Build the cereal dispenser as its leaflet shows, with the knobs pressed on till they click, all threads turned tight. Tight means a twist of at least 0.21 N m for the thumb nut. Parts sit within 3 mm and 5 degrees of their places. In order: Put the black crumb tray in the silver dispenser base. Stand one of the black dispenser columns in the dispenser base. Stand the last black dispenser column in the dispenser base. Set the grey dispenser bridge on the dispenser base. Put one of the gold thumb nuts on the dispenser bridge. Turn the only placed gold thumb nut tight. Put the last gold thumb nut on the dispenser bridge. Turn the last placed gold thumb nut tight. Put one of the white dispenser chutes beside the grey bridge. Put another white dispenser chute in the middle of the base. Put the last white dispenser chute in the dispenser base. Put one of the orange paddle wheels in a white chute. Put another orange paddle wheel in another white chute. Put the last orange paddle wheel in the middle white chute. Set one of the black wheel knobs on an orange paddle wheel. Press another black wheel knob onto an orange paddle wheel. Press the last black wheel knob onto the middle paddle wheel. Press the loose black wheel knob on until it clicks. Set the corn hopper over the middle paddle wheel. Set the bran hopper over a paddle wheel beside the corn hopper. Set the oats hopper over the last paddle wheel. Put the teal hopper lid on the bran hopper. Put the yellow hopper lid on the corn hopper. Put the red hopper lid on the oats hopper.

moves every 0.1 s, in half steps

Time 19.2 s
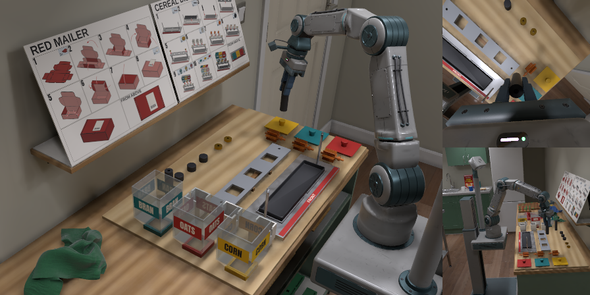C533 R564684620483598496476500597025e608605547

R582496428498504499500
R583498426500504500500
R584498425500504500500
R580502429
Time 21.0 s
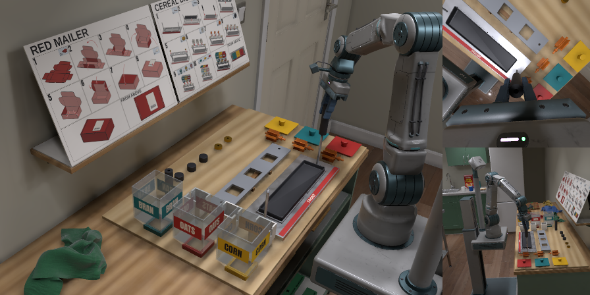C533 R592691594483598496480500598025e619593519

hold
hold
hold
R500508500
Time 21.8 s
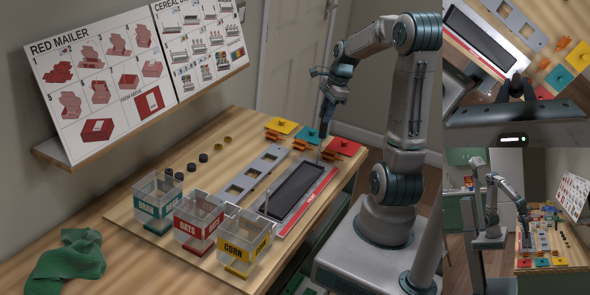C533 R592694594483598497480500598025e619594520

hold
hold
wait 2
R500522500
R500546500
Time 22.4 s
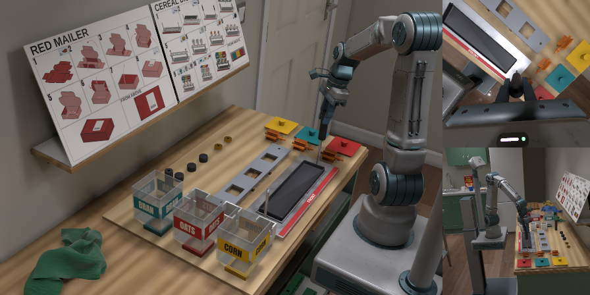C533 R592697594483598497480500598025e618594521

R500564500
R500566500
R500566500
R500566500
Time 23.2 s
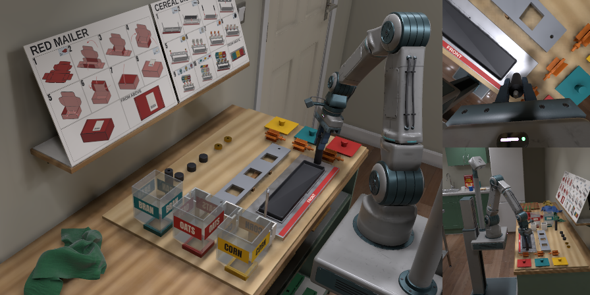C533 R592721594483598496480500598025e617599537

R500514500
hold
hold
R499500502
hold
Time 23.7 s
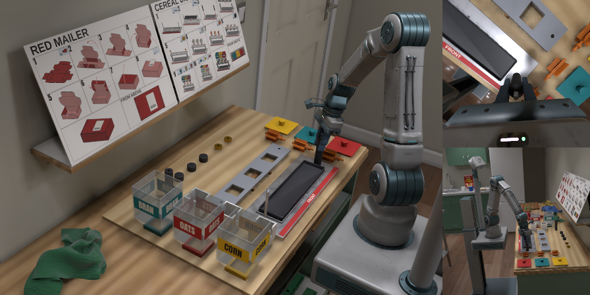C533 R592721594483598497480500598025e617599538

hold
R500500500
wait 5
R500500500500500500517
hold
hold
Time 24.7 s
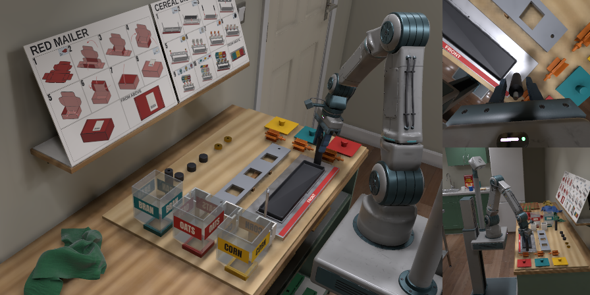C533 R592721594483598497480500598042e617599537

hold
R500488500
R500466500
R502446501
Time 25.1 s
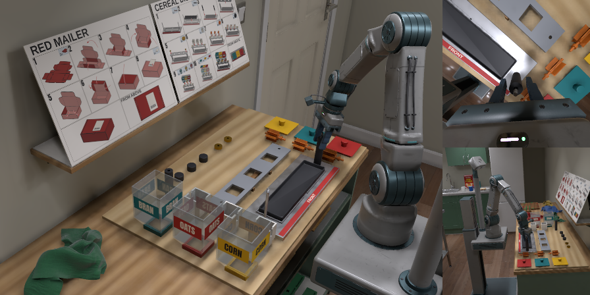C533 R592717594483598497480500598042e617599535

R501436498
R498434499
R497432497
R474446488
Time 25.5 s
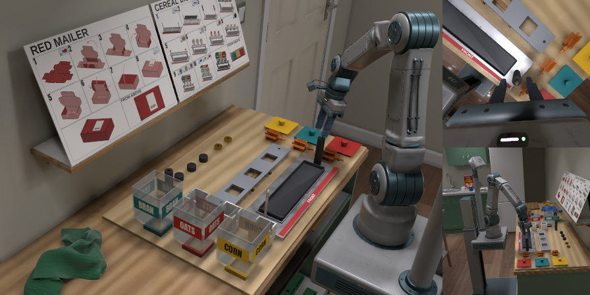C533 R592704594483598497480500598042e618595527

R434470475500498500500
R400492463500496500508
R388500458
R389500457500498500500
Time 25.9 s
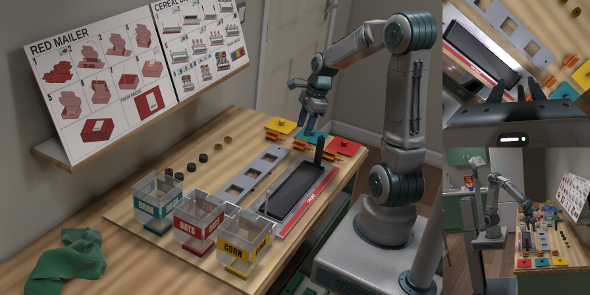C533 R573702587483598497478500598050e615595523

R389500457500498500500
R388500458499496502500
R388502458499496502500
R389502457
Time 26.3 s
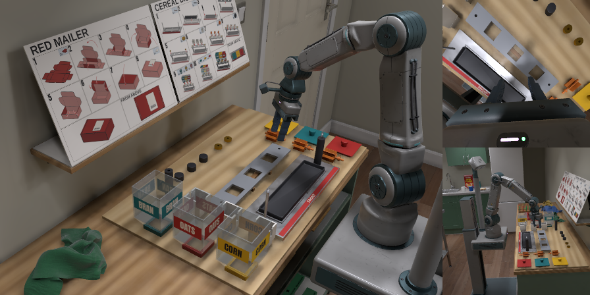C533 R550702578483598496476500597050e609595524

R388500455500496500500
R389500457
R388500458500496500500
R388500458
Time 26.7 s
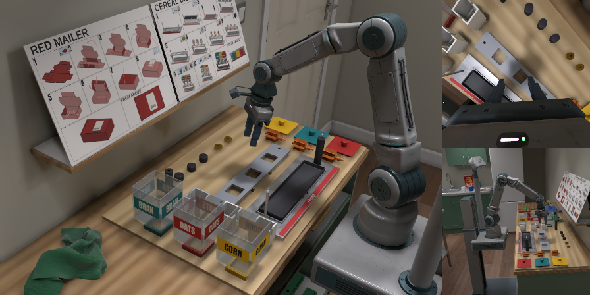C533 R528702570484599496474500597050e600598528

R389500457500496500500
R389500457
R389500457499496502500
R388500458
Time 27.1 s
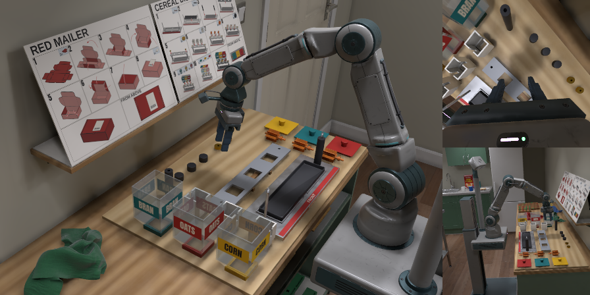C533 R505702561484599495472500596050e588603531

R388500458502496501500
R389500457
R389500457500496500500
R397504460499498502500
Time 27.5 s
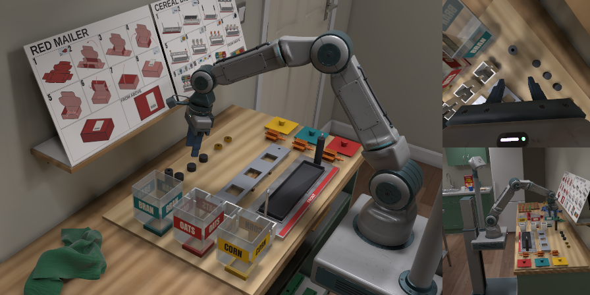C533 R483702553484599495469500595050e573611533

R408514465499498502500
R432526475
R458540484
R481538494
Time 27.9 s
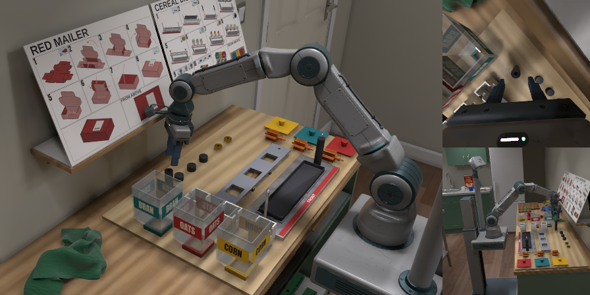C533 R470708548484599494469500595050e561620533

R494520498
hold
R500498500
hold
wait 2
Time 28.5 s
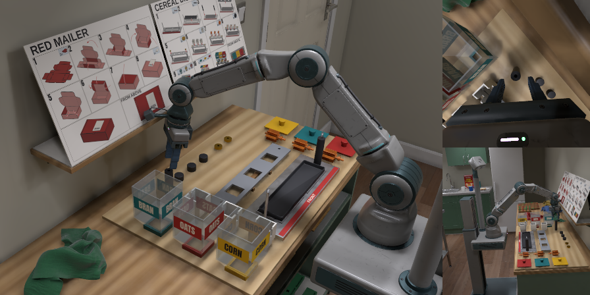C533 R470710548484599494469500595050e560621533

R497524497
R493548496
R490566496
R490562496
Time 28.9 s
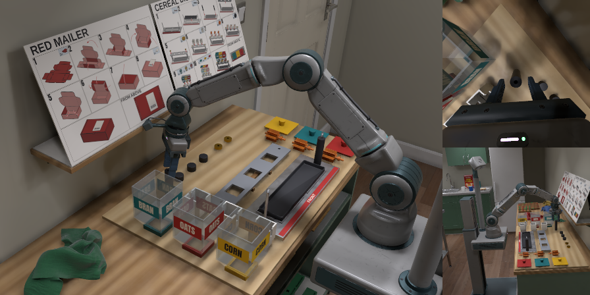C533 R468719547484599494469500595050e557625534

R491552498
R494538498
R497520500
hold
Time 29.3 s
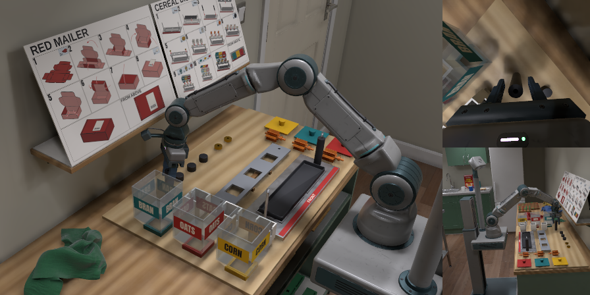C533 R467726547484599494469500595050e554628534

R500500500
R500500500500500500460
R500500500500500500460
R500500500500500500460
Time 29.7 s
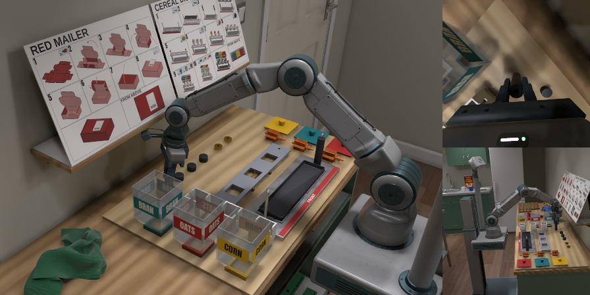C533 R467726547484599494469500595025e554628534

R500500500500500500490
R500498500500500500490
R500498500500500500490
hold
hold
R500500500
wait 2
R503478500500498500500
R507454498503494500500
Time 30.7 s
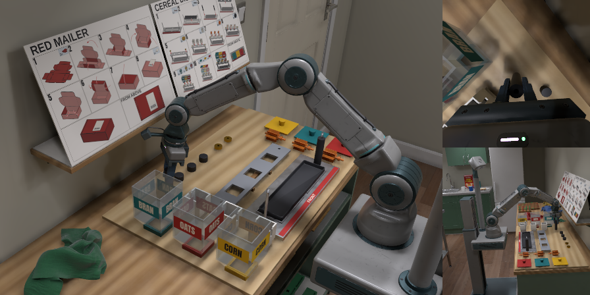C533 R467723547484599494468500595025e554628534

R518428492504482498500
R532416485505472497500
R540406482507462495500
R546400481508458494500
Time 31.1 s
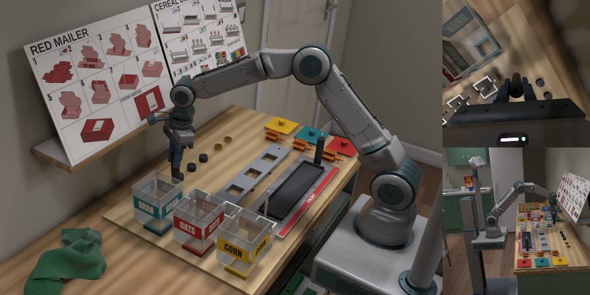C533 R474706544487599496449497586023e562619532

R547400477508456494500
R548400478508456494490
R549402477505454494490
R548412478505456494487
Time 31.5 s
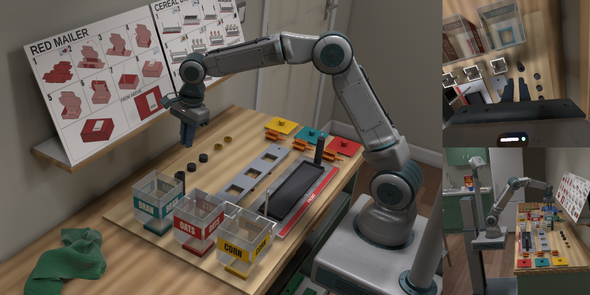C533 R483686539492600497425496566000e572610528

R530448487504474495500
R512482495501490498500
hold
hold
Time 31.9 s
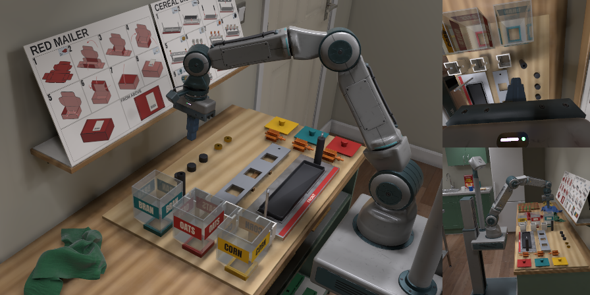C533 R486682538493600498420496559000e576607526

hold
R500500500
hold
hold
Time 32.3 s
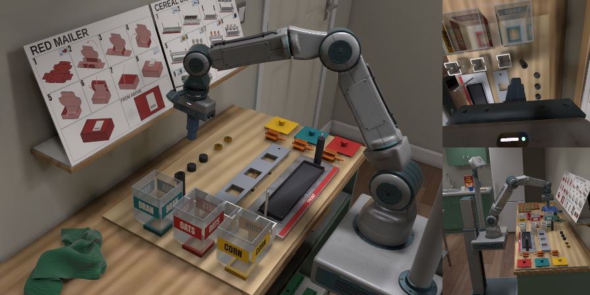C533 R486682538493600498420496560000e576607526

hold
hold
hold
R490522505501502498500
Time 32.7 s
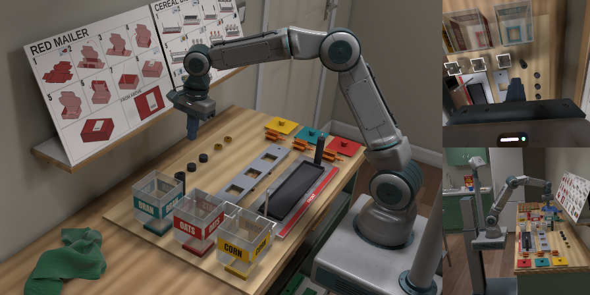C533 R486682538493600498420496560000e576607526

R482548511501506496500
R470574516501508493500
R466584521502510491540
R470584519504510493540
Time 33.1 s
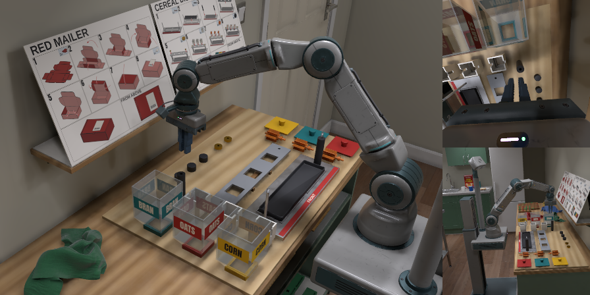C533 R480697542498600499423499564024e567614529

R478576513502508494540
R489564506500504497511
R495552503500502500500
R497532503
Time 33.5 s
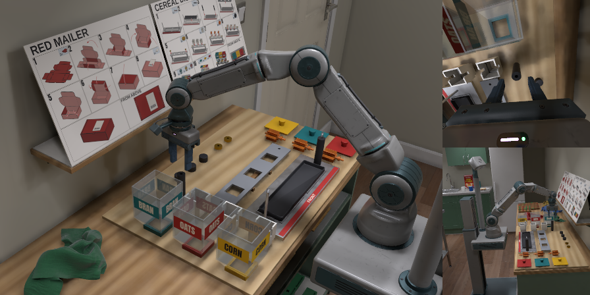C533 R478709543500600500425500566050e560621531

hold
hold
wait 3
R501498498
hold
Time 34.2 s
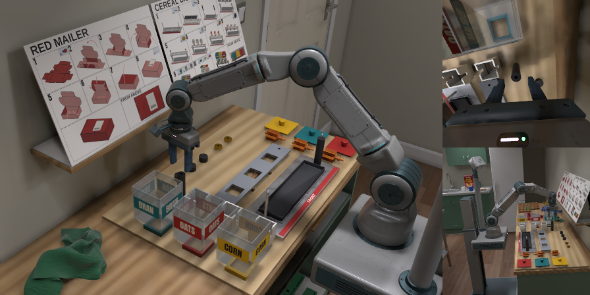C533 R478710543500600500425500566050e560621531

hold
hold
R500524500
R500548500
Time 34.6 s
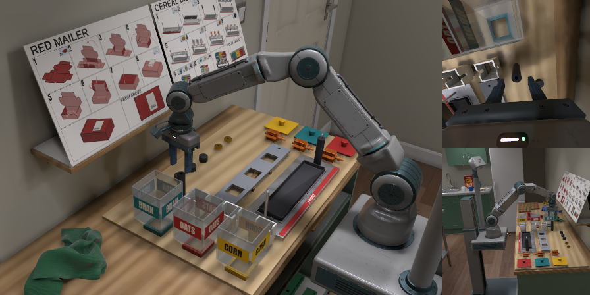C533 R478712543500600500425500566050e560621531

R500566500
R500562500
R501552498
R500538500
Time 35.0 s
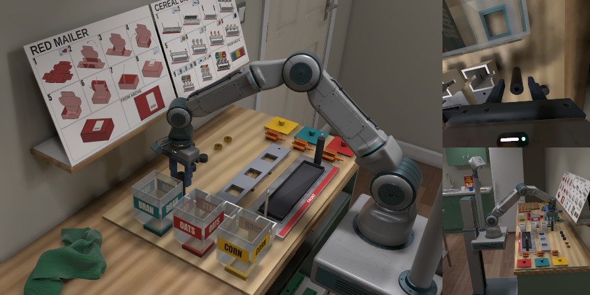C533 R478724543500600500425500566050e556625533

R500520500
hold
hold
R500498500500500500460
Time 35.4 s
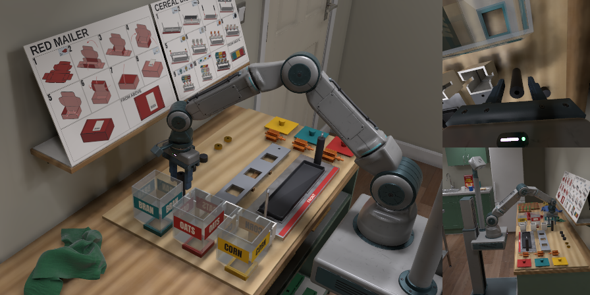C533 R478725543500600500425500566050e556626533

R500500500500500500460
R500500500500500500461
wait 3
R500478500
R503454500
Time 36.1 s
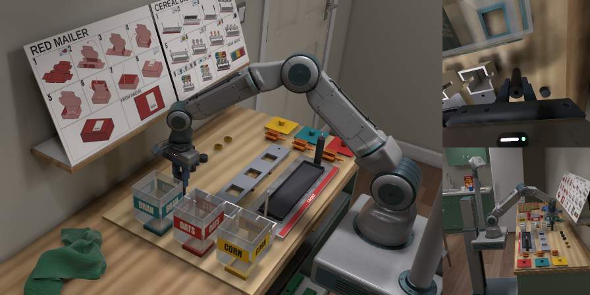C533 R478724543500600500425500566025e556626533

R508426497500502500500
R514412493
R517398493500504500500
R521394491500504500500
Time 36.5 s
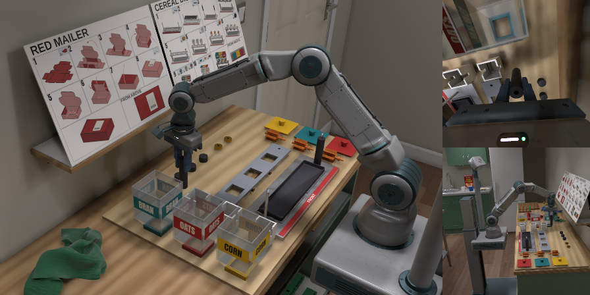C533 R480708542500600500426500568025e562618530

R528398490500504500500
R536408483500504500500
R547426477500504500500
R558442473500504500500
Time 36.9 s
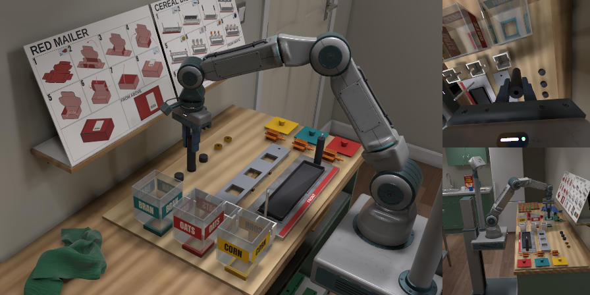C533 R487689539499600500428499570025e572609526

R573460468500504497500
R584474464500504497500
R593488457498504499500
R598496455500504500500
